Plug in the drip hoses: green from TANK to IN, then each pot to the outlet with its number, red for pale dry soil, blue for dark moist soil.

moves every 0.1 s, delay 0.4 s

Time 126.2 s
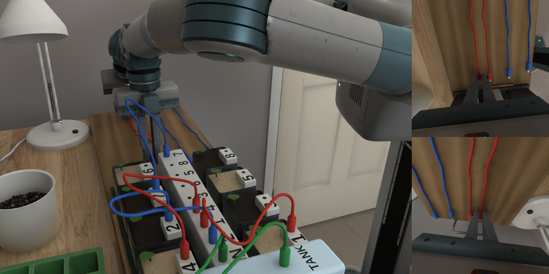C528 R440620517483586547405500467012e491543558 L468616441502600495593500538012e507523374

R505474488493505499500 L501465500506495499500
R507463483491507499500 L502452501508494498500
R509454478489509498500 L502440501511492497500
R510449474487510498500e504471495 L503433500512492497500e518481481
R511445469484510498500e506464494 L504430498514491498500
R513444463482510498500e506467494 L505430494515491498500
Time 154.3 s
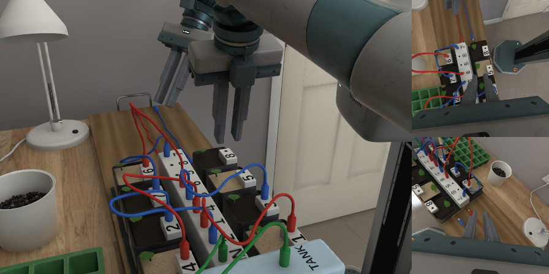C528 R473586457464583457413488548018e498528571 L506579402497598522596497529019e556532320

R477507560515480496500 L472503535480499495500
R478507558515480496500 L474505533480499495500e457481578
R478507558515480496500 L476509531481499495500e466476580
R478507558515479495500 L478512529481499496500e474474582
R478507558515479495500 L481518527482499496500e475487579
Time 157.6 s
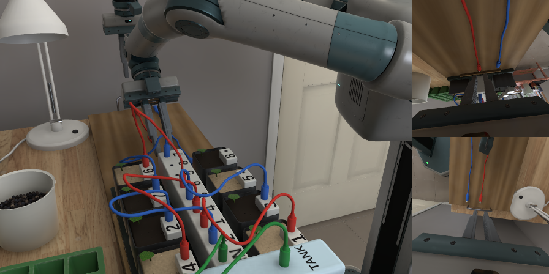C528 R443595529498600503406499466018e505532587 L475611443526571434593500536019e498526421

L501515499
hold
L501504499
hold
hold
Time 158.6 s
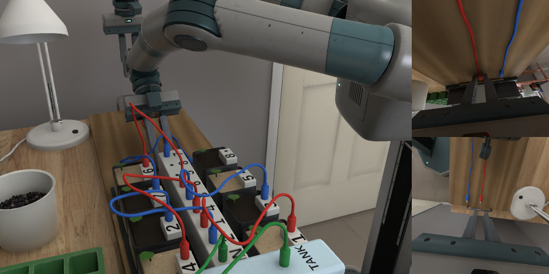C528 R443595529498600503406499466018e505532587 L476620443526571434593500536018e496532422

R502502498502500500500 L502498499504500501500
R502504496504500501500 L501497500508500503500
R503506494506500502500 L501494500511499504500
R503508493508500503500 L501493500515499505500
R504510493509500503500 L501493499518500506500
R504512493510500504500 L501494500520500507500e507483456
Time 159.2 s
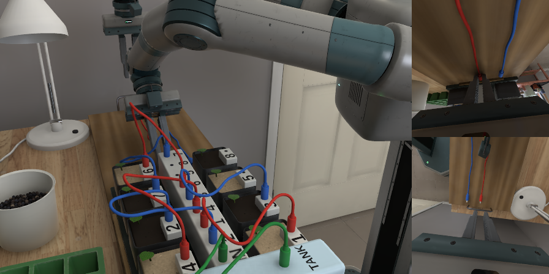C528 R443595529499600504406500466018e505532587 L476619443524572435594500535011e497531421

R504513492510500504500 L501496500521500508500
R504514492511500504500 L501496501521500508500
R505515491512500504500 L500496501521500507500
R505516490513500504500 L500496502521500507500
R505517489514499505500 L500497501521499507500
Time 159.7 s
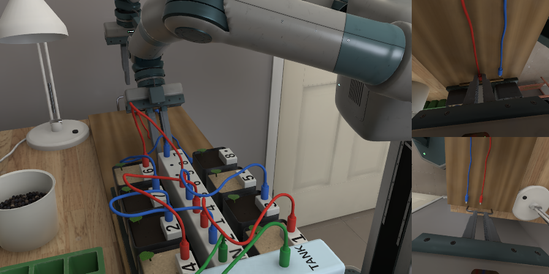C528 R444600527494599515406500466018e503532583 L475618443518586453594500535011e498525407

R505518489514499505500 L501497502520499507500
R506518489514500505500 L501497501518500506500
R505516490513500505500 L501497501513500505500
R505513492510500504500 L501498501508500503500
R504509495507500503500
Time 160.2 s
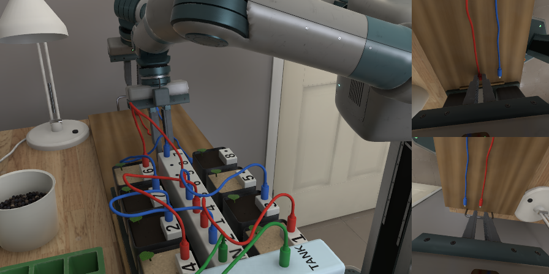C528 R445607523488594532406500466018e499532574 L475616444507598480593500536011e503521387

L501499501
hold
hold
R501499500
hold
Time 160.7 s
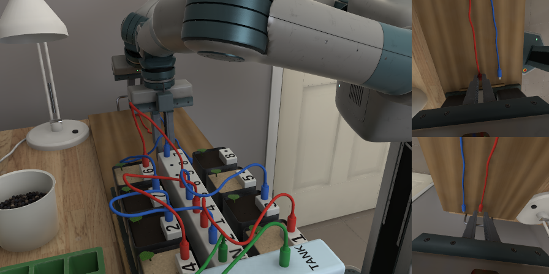C528 R447613520483587546406500465018e495533564 L475616444502600495593500536011e507523374

hold
hold
R501499501 L501499501
R501500501
hold
L501499501
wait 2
R501504501e498501495
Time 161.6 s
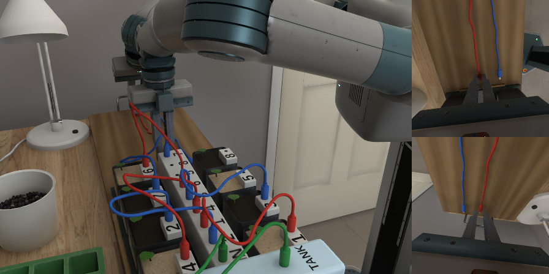C528 R447613520483587547406500466018e494534563 L475616444502600495593500536011e507523374

R501509501
R501513501
R501515500500500500500
R501514500
R501512500
R501508500
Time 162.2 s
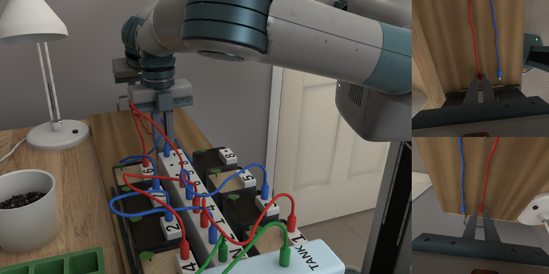C528 R447614520483587547406500466018e494534563 L475616444502600495593500536011e507523374

hold
hold
hold
R501500500500500500481
hold
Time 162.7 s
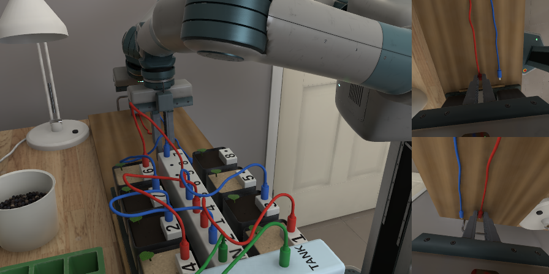C528 R447620520483587547406500466018e493537562 L475616444502600495593500536011e507523374

R501500500
hold
R502496498499501500500 L501495500502500500500
R503489494497502500500 L501489500503499499500
R506477488494505500500 L501478500506497498500
R508464481491508501500 L502468500509496497500
R511452475488511501500 L502457500513494496500e514493476
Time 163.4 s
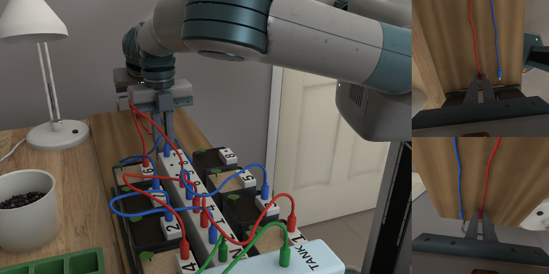C528 R447620520483587547406500466011e493537562 L475616444502600495593500536011e507523374

R513444469485512501500 L503450500515493494500
R515441463483513500500 L505447498517493494500
R516443457481512500500 L509449495519494495500
R518449449479510500500 L515455490521495496500
R520457441477508500500 L521462484523495498500
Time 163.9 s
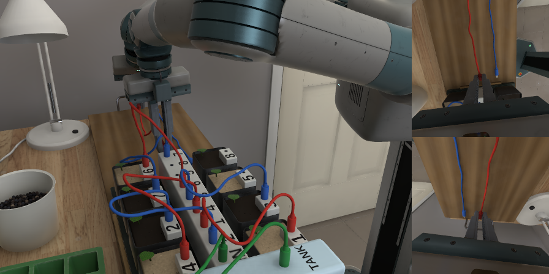C528 R449611515486590540404497473011e495532563 L475607444505600504592494539011e511521368

R523466435476505501500 L527470479524496500500
R525475431476503501500e499499494 L532479474524498502500
R525481428475501501500e497503493 L535486472522499503500e554531439
R526486426475500501500 L537490470520501505500
R525488426474500500500 L537491470517502508500
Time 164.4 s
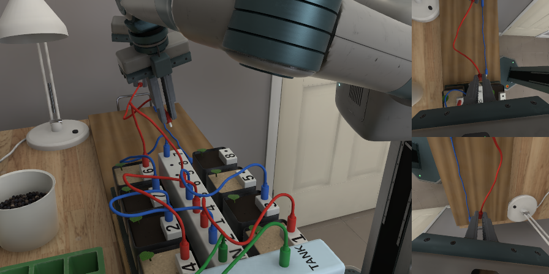C528 R455589497490598517401492490011e497524563 L479588442509595531587477543011e522521351

R526490426474501500500 L538493470514503510500
R525490427474503500500 L538493470510503512500
R526491427474504500500 L538494469507504514500
R526492427475505500500e491519483 L537495470504505516500
R525493428475506500500e491519480 L535497471503505516500
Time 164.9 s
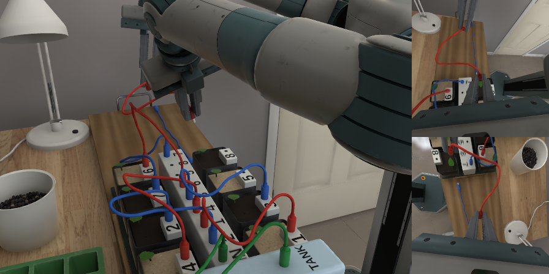C528 R465581467489598483401488497011e496524560 L492581430503581558589471536011e545533326

R524494429475506500500e491521478 L532500474502504515500
R524497432475507500500e491524478 L528506478502504513500
R521506439475507500500e491532481 L522514483501503510500
R518518449475507499500 L515523489501502507500
R514532462475506499500 L509529494
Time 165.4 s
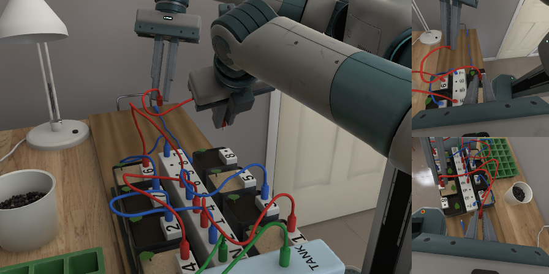C528 R475578437488587452401489507011e493531554 L507579417490574567595486529011e572544312

R510541475477506499500 L504531498
R507542486481505500500 L502528500
R505536493485504500500 L502522501
R504524496490502500500 L502515500
R503513498
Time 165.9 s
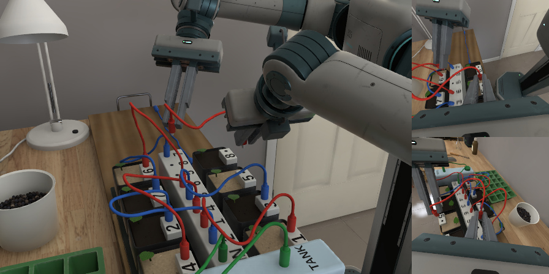C528 R483582413482566427402495520011e489544547 L516586410483570569597499525011e590552308

hold
L501500501
hold
R501499502
hold
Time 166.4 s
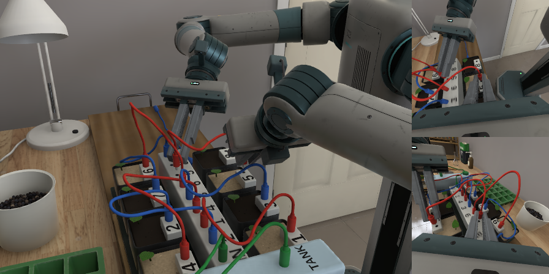C528 R485595409479551416403500525011e490569549 L516595410483570569597499525011e592554308

hold
L501499502
R501499502
L501498503
hold
L501498502
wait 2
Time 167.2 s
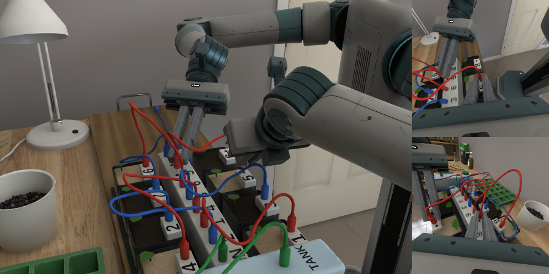C528 R485596409479550416403500525011e490570549 L516595410482570569597500525011e592554308

R501501501 L501503501
R501504501 L501506501499500501500
R501507501e501505499 L501508501
R501507501e501506499 L501508501
R501507501e501506499 L501507501
R501507501500501501500e500504500 L501507501
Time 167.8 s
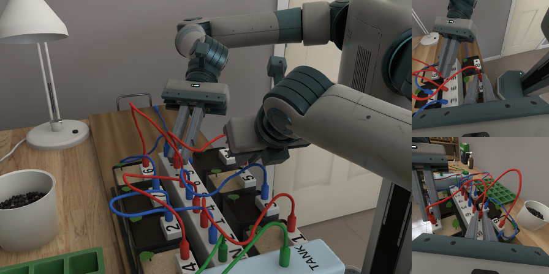C528 R485596409479550416403500525011e490570549 L516595410482570569597500525011e591554308

Re500504500
R501504501500500500500
hold
hold
hold
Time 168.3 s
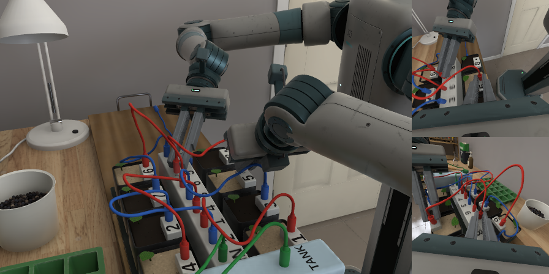C528 R485598409478550416403500525011e490572549 L516598410482570569597501525012e592554308

R501505501 L501504501
R501507501 L501506501
R501508501 L501508501
R501510501 L500509501
R501511501 L500510501
R501511501 L500509501
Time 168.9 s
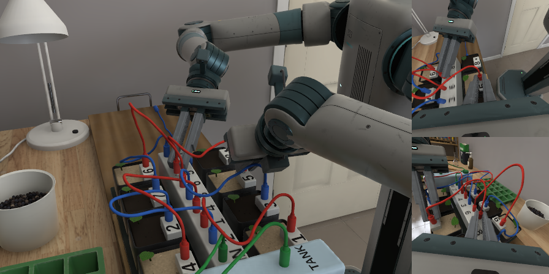C528 R485599409478549416403500525011e490573550 L516598410482570569597501525012e592555308

R501511501
R501507501
R501504501 L500505501498500499500
R501502501 L500502501
R501499501 L500500501
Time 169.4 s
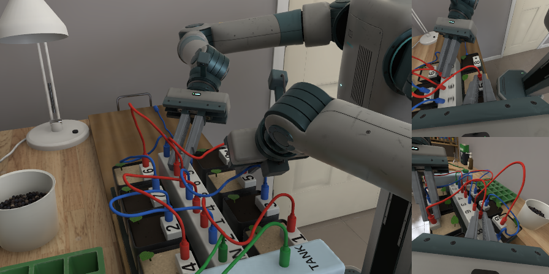C528 R485600409478548415403499525011e491575550 L516600410482570569597501525012e592555308

R501498501 L501498501
R501497501
hold
hold
R501497501500500501510 L501498501500500500510
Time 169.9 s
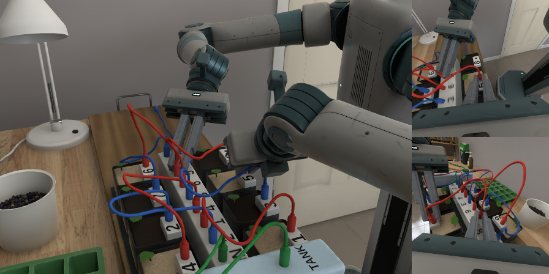C528 R485600409478549416403500525011e491575550 L516600410482570569597500525012e592555308

R501497501500500501507 L501498501500500500507
L501498501
hold
hold
hold
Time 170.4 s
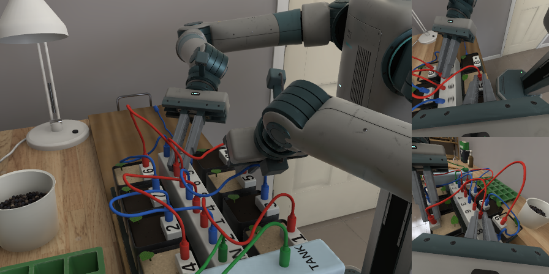C528 R485600409478550416403500525022e490573549 L516600410482571569597500525022e592555308

hold
R503493507 L502494498
R504485513e500487511 L503488494
R506474524500501500500e501478520 L504479488
R506468534502501499500e502467529 L505472485498500500500
R502469548506502498500e506458537 L503466486495500499500
R496475560511504498500e509450543 L501464491491500498500e485487502
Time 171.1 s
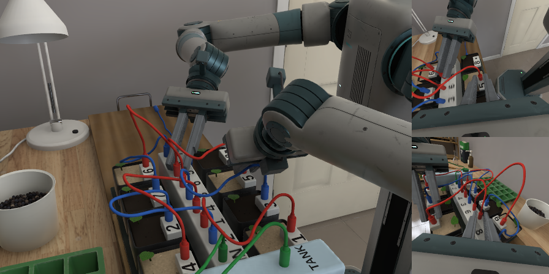C528 R485599409478550416403500525018e490573550 L516599410483571569597500525019e592555308

R489484569515506497500e513446545 L497465499486499496500e465477505
R486491574518506496500 L494469508482499494500
R484494574519506496500 L490474515479499493500
R484495574520505496500 L487481520477499493500
R485497572520503497500 L485490524476498493500
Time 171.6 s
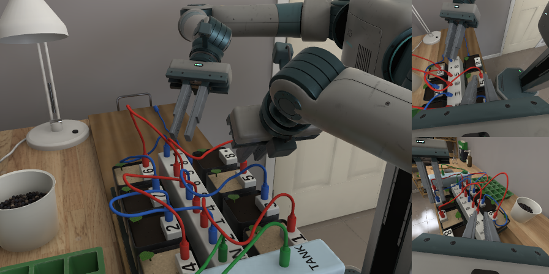C528 R486588423477555420404499527018e492560562 L517588404483574566597500525019e594552308

R485498570519501497500e520471531 L484496527476498493500
R486500568518498497500 L484500529476498493500
R486501566518496497500 L483502530476499493500
R486503565518493497500 L483503531476499494500e430455564
R486504564518491498500 L483503531476499494500
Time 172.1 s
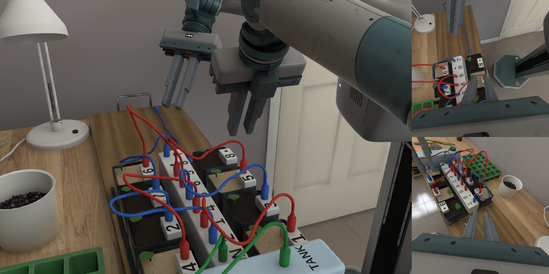C528 R479586453474574438406495534018e499542579 L513579409490590542596498527019e568537314

R486506564517488498500 L483503531476498494500
R486506563517486498500 L483503530476498493500
R485507562517484497500e508499511 L483503530477498493500
R485508561517482497500e506497507 L483504529477499493500
R485508560517482497500 L484507528478499494500
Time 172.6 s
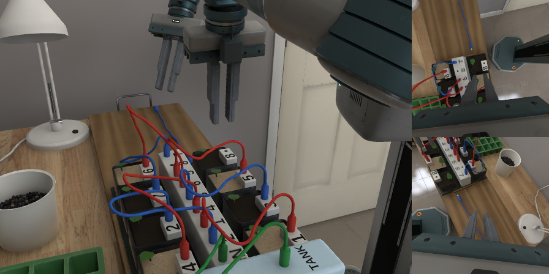C528 R472587480480588457404491526018e506535591 L505580421500600509596497529019e537518337

R486508560517481497500 L486512527478499494500
R486508560518482497500 L488520526479499495500e469499579
R486508560518482497500 L489528525479499495500e475499582
R487508556516483498500 L489539523479499495500e476510583
R488507550514485498500 L490548522479499494500e475526582
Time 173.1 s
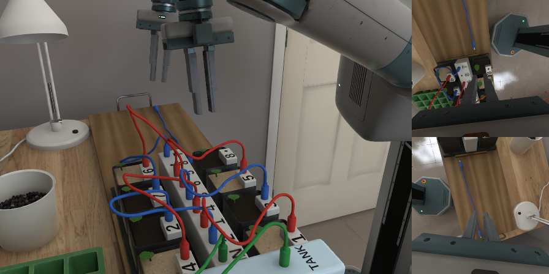C528 R465590505491596475400491502018e511535597 L497581433511597476594497533019e517508369

R491505538511488498500 L492552520480499495500
R493502525508492499500 L494550518483499495500
R497501513 L496541513487500497500
R500499505503498500500 L498530509491500498500
R501499501 L500517505
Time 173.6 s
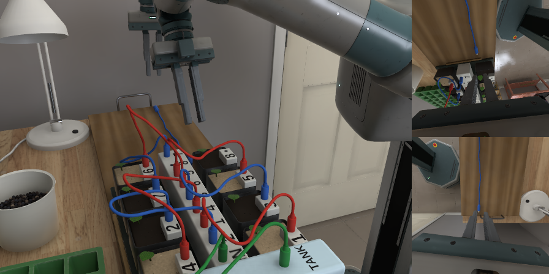C528 R459594529498600495403497475018e512535599 L492594444520584449594499535019e505510402

L501508502497500500500
R501499499
hold
hold
hold
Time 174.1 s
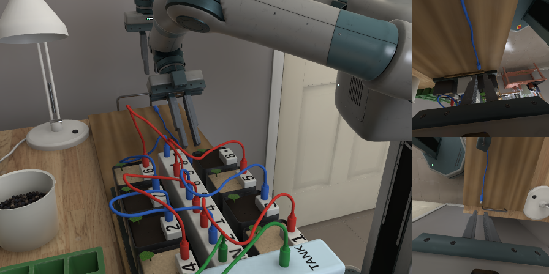C528 R457595536499600503405500468018e512535599 L490610450526571435593500536019e499524421

hold
R501499498 L501499498
R501499497 L501499497
R501499496
L501499497
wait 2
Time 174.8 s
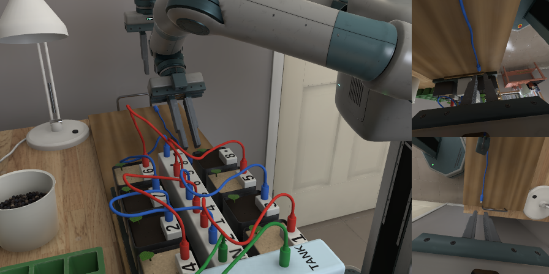C528 R457595536499600503405500468018e512535599 L490611450526570434593500536019e498525423

hold
L502506499
L502512499501500500500
L502519499
L501520499
L501519499
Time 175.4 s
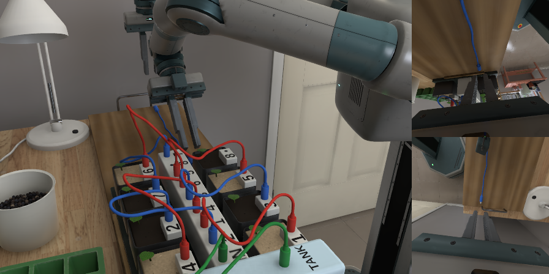C528 R457595535499600503405500468018e512535598 L490611449525570434593500536019e498525422

L501515499
L501510499
hold
hold
hold
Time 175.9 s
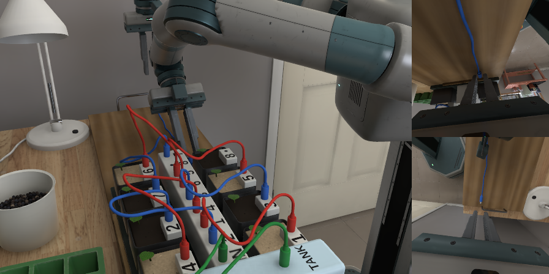C528 R457595535499600503405500468018e512535598 L490618449526571434593500536019e497529422

R501499499
hold
L501501499501500500481
hold
hold
hold
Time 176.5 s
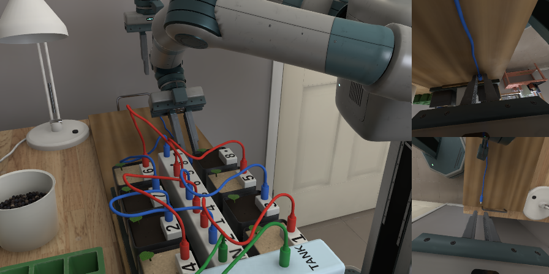C528 R457595535499600503405500468018e512535598 L490620449526570434593500536019e497531423

R501500499501500501500 L501501499501500501500
R501501498502500501500 L501499499504500502500
R502504497504500502500 L501498499507500503500
R502506495506500502500 L501495500511500504500
R503509493508500503500 L501494500515500505500
R503510492509500503500 L501493500518500506500
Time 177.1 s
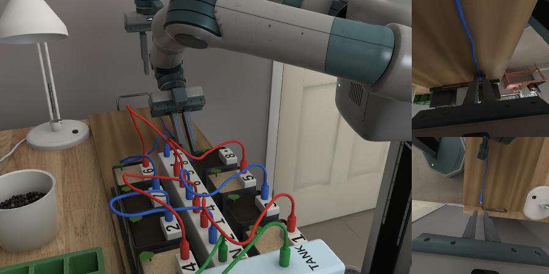C528 R457595535499600503405500468018e512535598 L490620449526571434593500536011e497531422

R504512492510500503500 L501494500520500507500e506483455
R504513492510500503500 L501495500521500508500
R504514492511500503500 L501496501521499508500
R504516491512500504500 L500496502521499508500
R504516490513500504500 L500497502521500507500
